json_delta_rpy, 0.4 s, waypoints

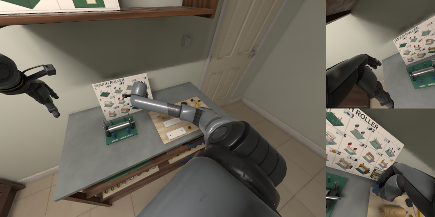R 639 -322 183, 0 0 -100, 80 -61 0, 7, tips 17 35 123, 25 60 125, 6 57 124, -14 43 56. L 604 58 430, 0 0 -100, -100 0 0, 96, tips 17 13 122, 29 -106 123, 6 -107 125, -18 -107 121. Base. Head -41 45. Camera 111 -54 713, 53 -46 -71, -66 -75 0

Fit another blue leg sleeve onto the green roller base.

{"right": {"position": {"x": 60.2, "y": 96.0, "z": 9.8}, "rotation": {"roll": 0.5, "pitch": -0.4, "yaw": 14.5}, "grip": 0.00, "thumb": {"thumb_x": 2.0, "thumb_y": 24.1, "thumb_z": -10.0}, "index": {"index_x": -1.0, "index_y": -13.1, "index_z": -5.1}, "middle": {"middle_x": 0.0, "middle_y": -12.0, "middle_z": -6.0}, "ring": {"ring_x": 0.1, "ring_y": 0.0, "ring_z": -0.1}}, "left": {"position": {"x": 0.0, "y": 0.1, "z": 0.0}, "rotation": {"roll": -0.1, "pitch": 0.0, "yaw": 0.0}}, "head": {"pan": 0.1, "tilt": 0.0}}
